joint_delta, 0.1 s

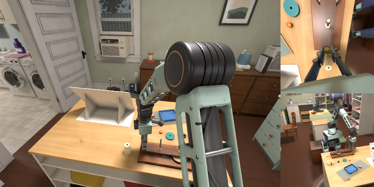R joints -5 28 8 111 -5 42 102, 473 91 79, -1 0 -100, -100 -7 1, 25. Torso joints 384. Base. Camera 10 131 684, 85 -4 -52, -4 -100 0

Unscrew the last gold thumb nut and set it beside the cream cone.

R554504564502458502255489
